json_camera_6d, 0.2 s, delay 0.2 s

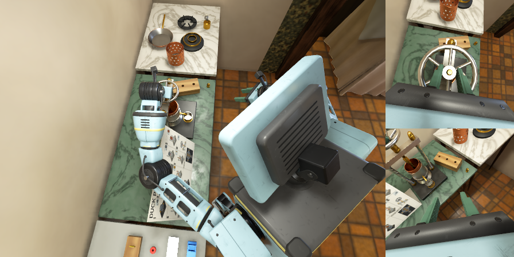R 232 -161 849, -53 -11 84, 63 -72 30, 50. L -135 -183 851, 10 -22 97, 99 16 -6, 31. Base. Camera 1801, 0 -37 -93
{"right": {"position": [0.232, -0.161, 0.849], "rotation": [-0.574, -0.687, -0.446, 0.628, -0.718, 0.300], "gripper": 0.050}, "left": {"position": [-0.135, -0.183, 0.851], "rotation": [0.141, -0.962, -0.233, 0.985, 0.160, -0.063], "gripper": 0.031}, "base": [0.000, 0.000, 0.000]}

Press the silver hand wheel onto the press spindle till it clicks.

{"right": {"position": [0.229, -0.167, 0.860], "rotation": [-0.573, -0.687, -0.446, 0.628, -0.718, 0.300], "gripper": 0.050}, "left": {"position": [-0.135, -0.184, 0.849], "rotation": [0.141, -0.962, -0.232, 0.985, 0.159, -0.064], "gripper": 0.046}, "base": [0.000, 0.000, 0.000]}
